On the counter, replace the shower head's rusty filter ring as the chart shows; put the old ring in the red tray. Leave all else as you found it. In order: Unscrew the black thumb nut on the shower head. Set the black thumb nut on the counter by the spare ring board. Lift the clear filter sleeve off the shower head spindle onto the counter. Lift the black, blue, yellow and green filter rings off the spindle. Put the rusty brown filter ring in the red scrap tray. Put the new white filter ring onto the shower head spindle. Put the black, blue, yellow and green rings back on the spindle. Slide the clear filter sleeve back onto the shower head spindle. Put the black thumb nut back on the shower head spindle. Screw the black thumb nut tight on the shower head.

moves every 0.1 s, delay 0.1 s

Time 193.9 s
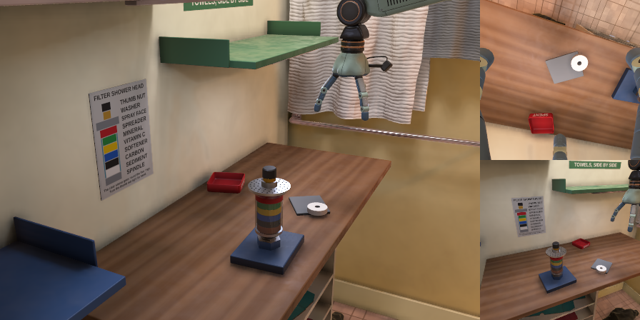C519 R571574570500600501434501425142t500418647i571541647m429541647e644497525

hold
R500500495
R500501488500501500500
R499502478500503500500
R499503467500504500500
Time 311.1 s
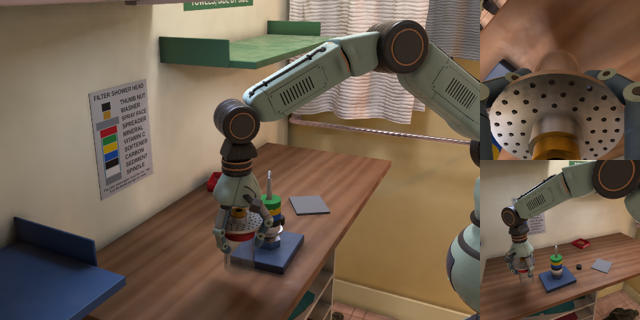C519 R497614471499600500402499518059t500460646i531517646m468517646e577524496

R505458503500518499500
R505459507500518500500
R507461512500518500500
R508462517500518500500
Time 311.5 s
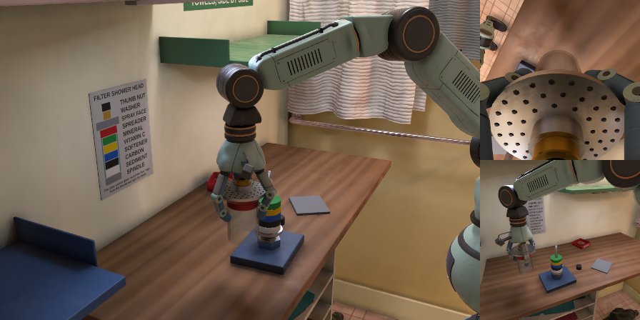C519 R499599473500600500408500540059t500460647i531517646m468517646e580519498

R509464521500517499500
R510468524500517499500
R511473528500518500500
R513476531500518500500t500508498i492494498m509494498
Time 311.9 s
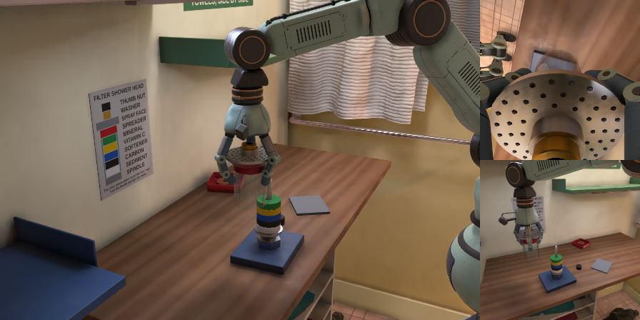C519 R504583483500600500425500566059t500460647i531517646m468517646e589511504

R515481534500517500500
R515486534500517499500
R515490532500516499500
R514494528500514500500
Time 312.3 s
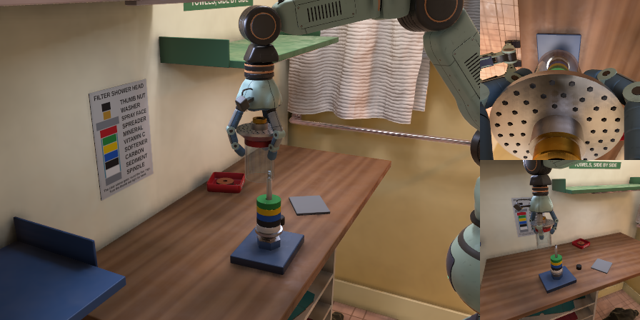C519 R510575497500600499444501583059t500460646i531517646m468517646e596505510

R511498522501510500500t500507499i493495498m508495498
R507501515501507500500
R503507508
R502512503500501499500
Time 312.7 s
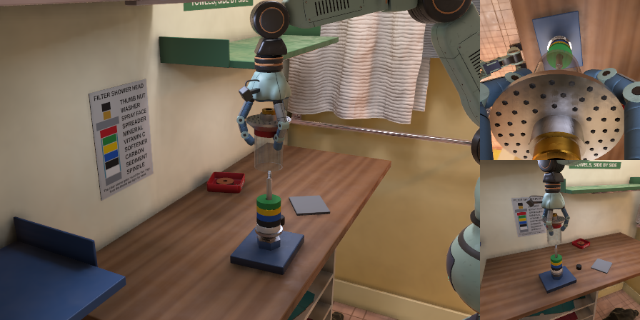C519 R514575506499600500457500590059t500459647i531517646m468517646e600503513

R501518501t500506498i494495498m507495498
R500523500m506495498
R500525500i494496498
R500524500t500509498i491494497m509493497
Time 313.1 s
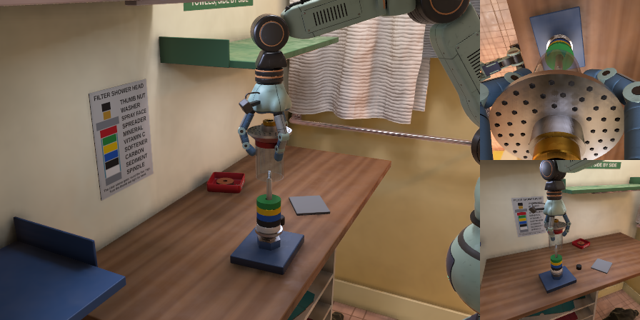C519 R514584506500600500457501590059t500459646i531517646m468517646e598504513

R500519500t500512498i487492496m513491496
R501513500t500513497i486492495m514491495
R501507500
R500502500t500511498i488492496m513492496
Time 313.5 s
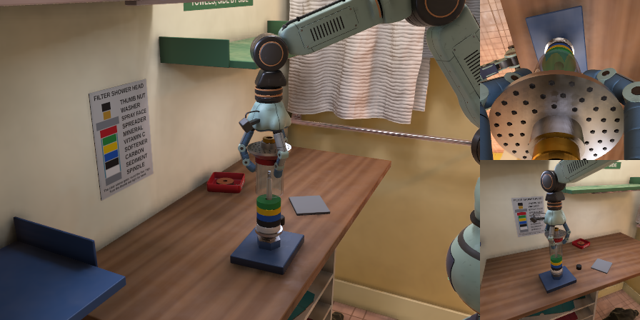C519 R514592506500600500457500590058t500460646i531517646m468517646e597505513

Rt500510498i490493497m512493496
Rm511493496
Rt500509498i491494497
R500500500501496501500m510493497
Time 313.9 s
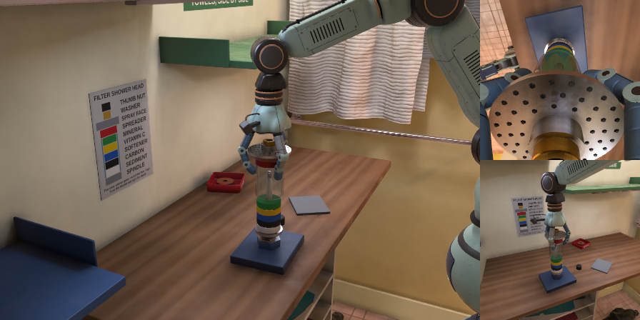C519 R514592506500600500457500590058t500459646i531517646m468517646e597505513

R499501500501490501500t500510498
R499502499500485500500i490493497m511493497
R499503500500482500500
R500504500500481501500
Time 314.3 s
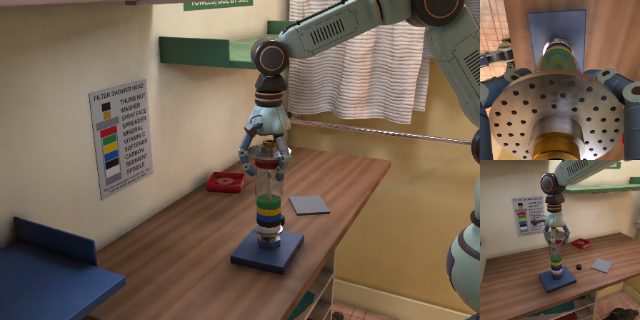C519 R514593506499600500439499580058t500459646i531517646m468517646e597505513

R500504500500481501500
R500503499500481500500
R500504499500481500500
R500504499500481500500
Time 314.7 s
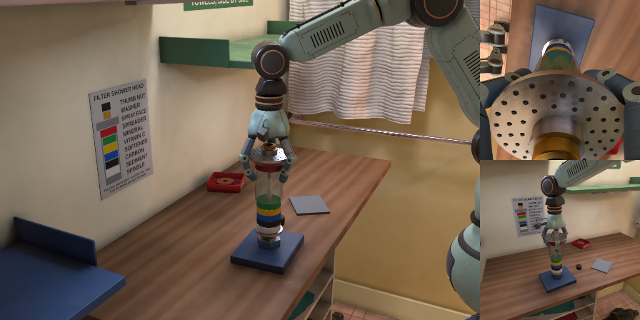C519 R514595506499600500419499559058t500459646i531517646m468517646e596505513

R500503500500481500500
R500503500500481500500
R500504500500482500500
R500504499500481500500
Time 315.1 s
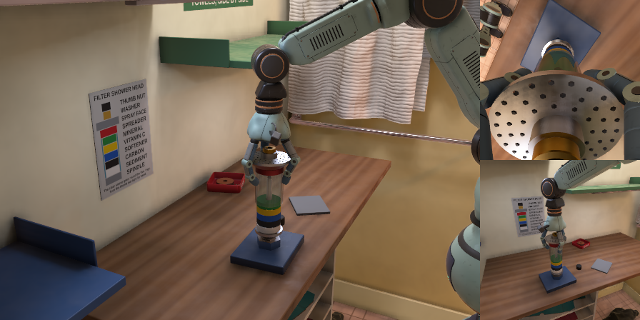C519 R514597506499600500407499537058t500459646i531517646m468517646e596506513

R500503499500481500500
R500503499500481500500
R500503500500481500500
R501503500500481500500
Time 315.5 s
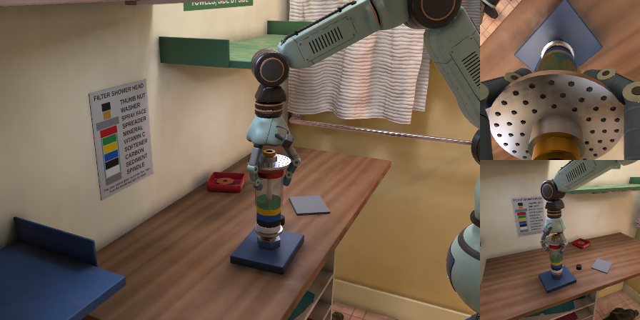C519 R513599506499600500400499505058t500459646i531517646m468517646e595506513

R501504500500482500500i491493497m510492496
R500504499500482501500
R500503499500481500500
R500503500500481500500
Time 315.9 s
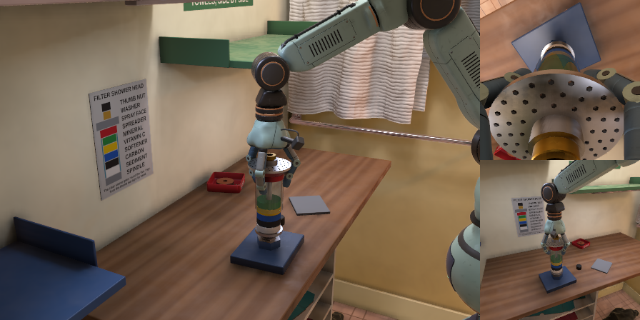C519 R514601505499600500403499476058t500459646i531516646m468517646e595506513

R500504500500481500500t500511498i490493497m511492497
R501504499500481500500
R501503499500481500500
R500503500500481500500
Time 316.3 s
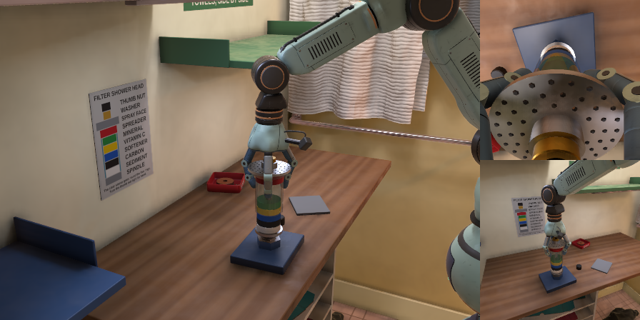C519 R514602505499600500412499453058t500459646i531516646m468517646e594507513

R500504500501481500500t500510498i491493497
R501504500501481500500
R501504499500481500500t500509498i492494498m509493497
R500503500500481500500
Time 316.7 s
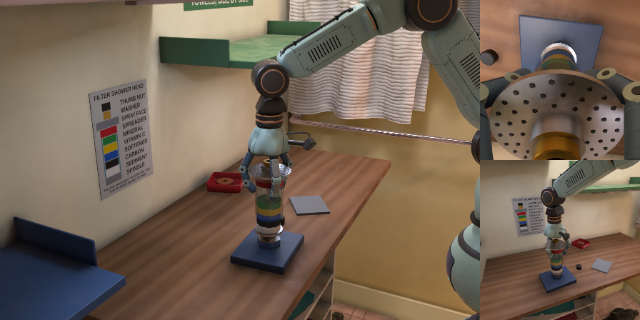C519 R514605505499600500432499427059t500459646i531516646m468517646e593507512

R500503500500482500500
R501503500500482500500
R501504500500481500500
R501504500500481500500
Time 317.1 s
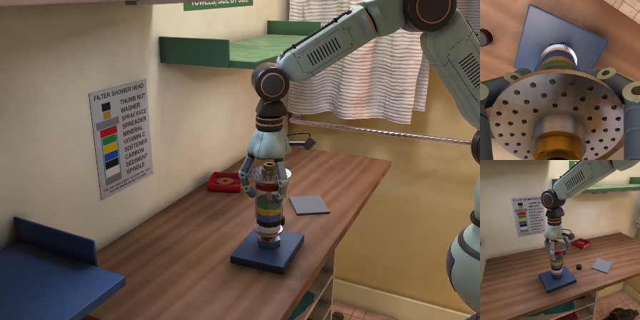C519 R514606505499600500455500411059t500459646i531517646m468517646e593508512

R501503500500481500500i493494498
R501503500500481500500
R501504500500481500500
R501504500500481501500t500508498i493495498m508494497
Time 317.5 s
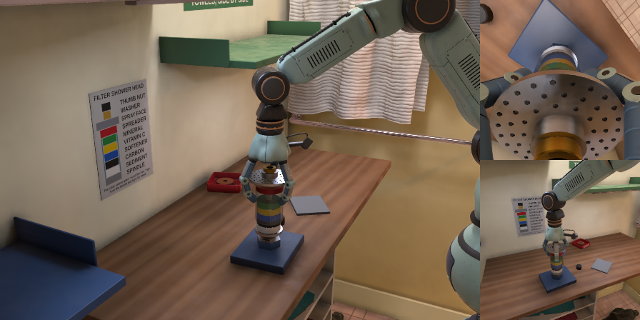C519 R514608505499600500482500402059t500459646i531516646m468517646e592508512

R501503500500481501500
R501503500501481500500t500509498
R500504500501481500500t500510498i491493497m510492497
R500504500500481500500t500511497i490492496m511491496
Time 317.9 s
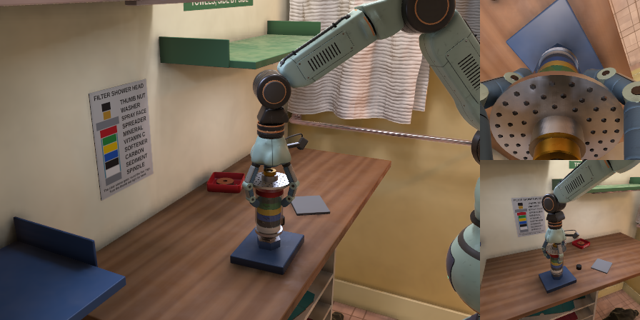C519 R515610505499600500508501400059t500459646i531517646m468517646e592508512

R501503501500481500500i489492496m512491496
R501503501500481500500
R501504500500481500500t500512498
R501504500500481500500t500513497i488492496m513490495
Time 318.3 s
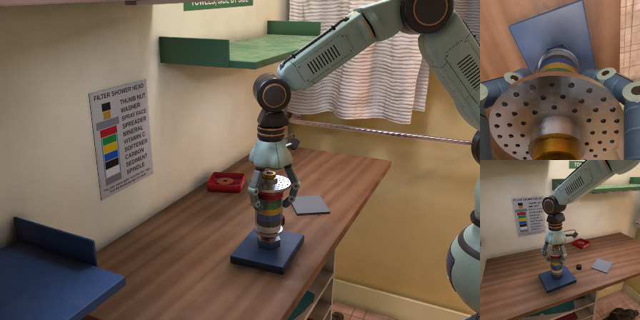C519 R515612505499600500539500408058t500459646i531516646m468516646e591509512

R501503501500482500500
R500503501500485500500
R500502500500489500500i489492496
Rt500512498m513491496
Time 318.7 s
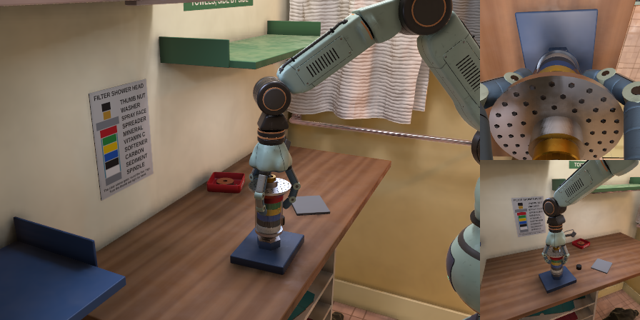C519 R515613505499600500559500419058t500459646i531516646m468516646e591509512

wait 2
R500500500t500509498i492494498m510493497
R500501500500499500500t500497503i504501503m498501503
Rt500478505i522513505m480512505
Rt500465501i532519502m465522501
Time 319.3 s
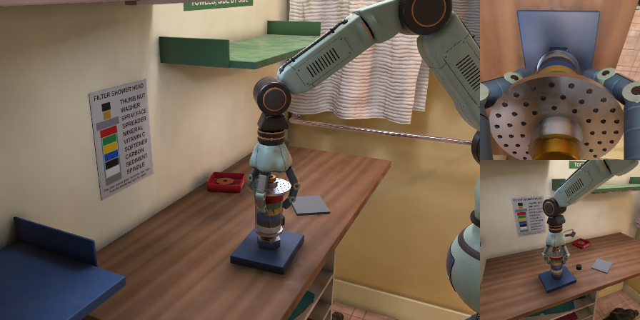C519 R515613505499600500560501420060t500458647i532517647m468517647e591509512

Rt500468497i532521497
Ri521514495m480513495
Rt500492498m490506497
hold
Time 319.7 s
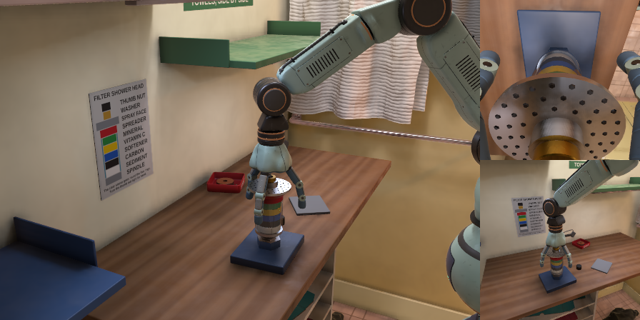C519 R515614505499600500561501421141t500421647i568540647m432539648e591509512

Rt500498500
Rt500497499
R500495500t500512500i489494500m511494500
R500488501
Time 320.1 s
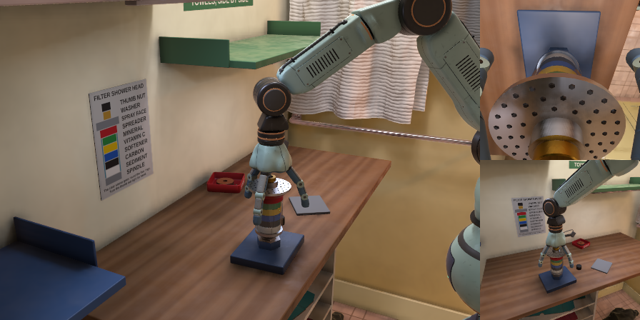C519 R515614505499600500561500421142t500418647i570541647m429541647e591509512

R500478501t500511500i490494500m509495500
R499468501t500507499i491494499m509495499
R498459500t500505500i490494500m509495500
R499457500t500505500i490494500m509495500
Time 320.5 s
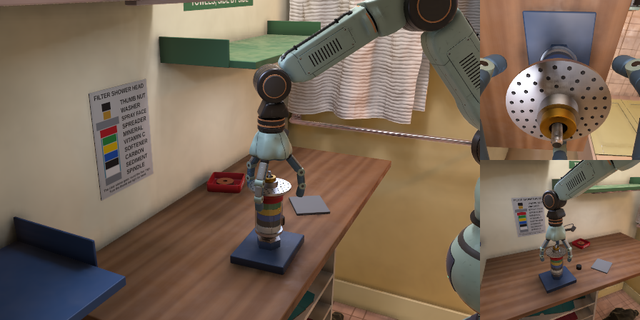C519 R515602506499600500561501420114t500433647i555532647m444532647e595506513

R499462501500501500500t500506500i489494500m510494500
R499471502t500508500i490494500m510494500
R501482506500503500500t500508500i490494500m510494500
R504492512500506500500t500509500i490494500m510494500
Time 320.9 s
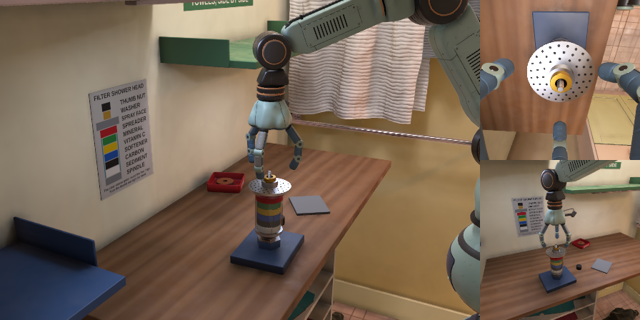C519 R514587506499600500559501420090t500442647i543525647m455526647e599503513

R507499521500510500500t500508500i490494500m510494500
R509502530500513500500t500509500i490494500m511494500
R511506535500516500500t500511500i496498500m510495500
R512510537500517499500t500512500i495498500m505497500
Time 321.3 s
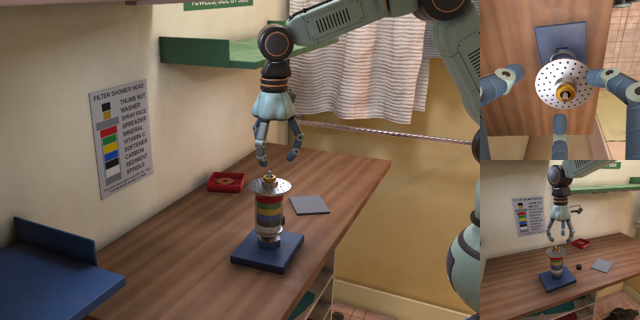C519 R517587515499600500548501412068t500451647i532518647m466519647e602502515

R511516535500517499500t500512500m503498500
R509522532500518500500t500502499i496498499m504498499
R507528529500518500500t500505498i491494497m509495497
R505533525501517500500t500503499i498498499m503499499
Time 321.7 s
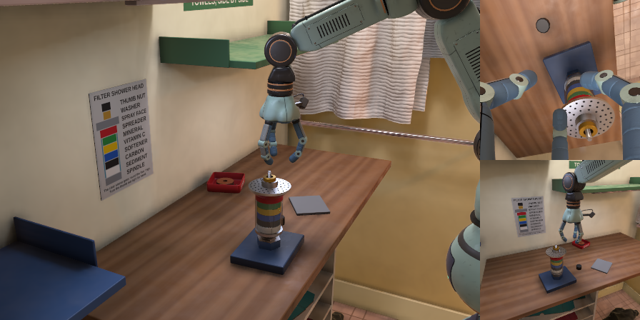C519 R522595531499600499520500402050t500463646i527516646m473515646e602502521

R503536520501517500500t500509499i494496498m506496498
R502538516500518500500t500502501i504503502m495502502
R501539513500518500500
R500539510500517500500
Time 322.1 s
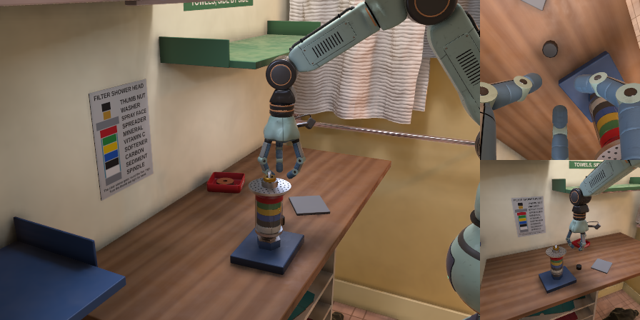C519 R523609539499600500497500400039t500470646i523513645m477513645e598505524

R499537507500516500500
R499535505501515500500
R499528503501512500500i501500500
R500520502500508500500
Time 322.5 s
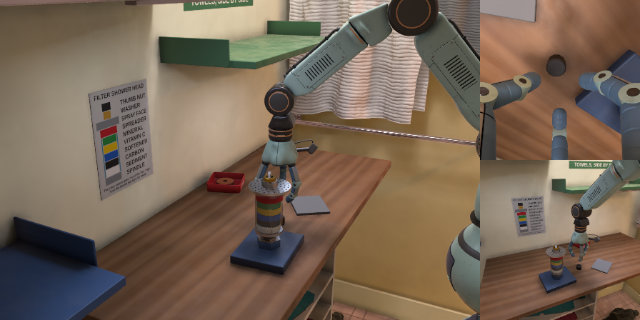C519 R523627543499600500471500404047t500468647i527516647m472515647e590512527

R500511501500505500500
hold
hold
R500500500
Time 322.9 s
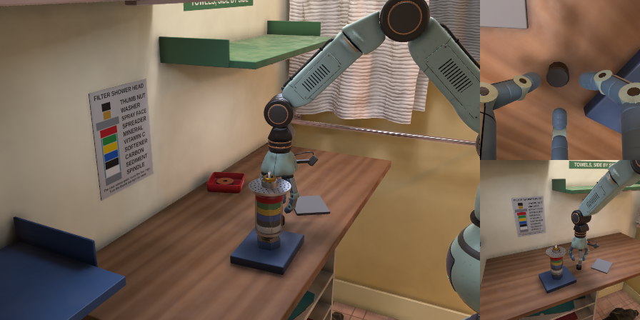C519 R523631543500600500465500406048t500468647i528516647m472515647e588514527

hold
R500503501
R500509502
R499513502
R499513502
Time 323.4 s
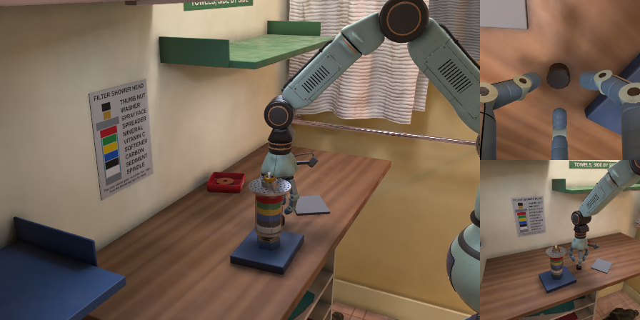C519 R523634543500600500465500406048t500468647i528516647m472515647e587515528

R500512501
R500512500
R500511500
R500510500
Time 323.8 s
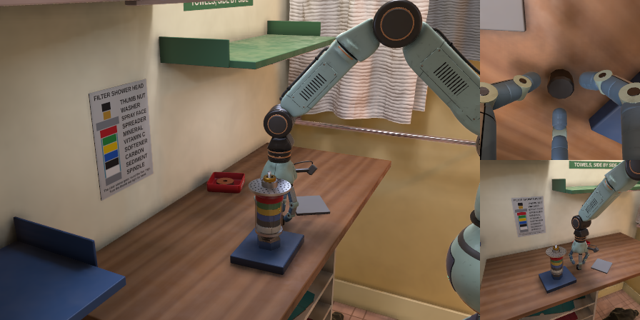C519 R523639544500600500465500406048t500468647i528516647m472515647e584518529

R500507500
hold
R501501500
hold
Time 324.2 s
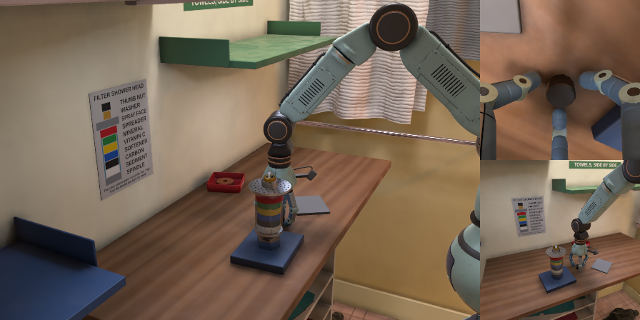C519 R523641544500600500465500406048t500468647i528516647m472515647e583519529

R500500500
Rt500512500i489494500m511494500
hold
Rt500511500i490494500m508496500
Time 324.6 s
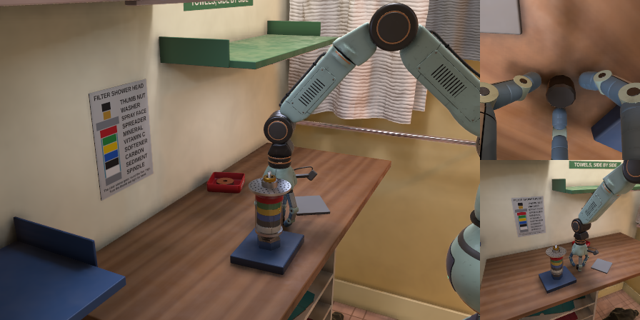C519 R523641544500600500465500406036t500474647i523513647m477513647e583519529

Rt500504498i494496497m507497497
Rt500507496i489494494m512494494
Rt500512494i484491491m517490491
hold
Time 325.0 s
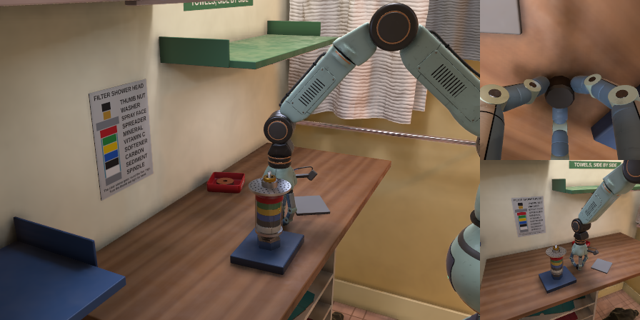C519 R523641544500600500465500406026t500479646i518511646m482510646e583519529

hold
R500493500m515491492
R500486500500499500500i485491492
R500484499500495500500
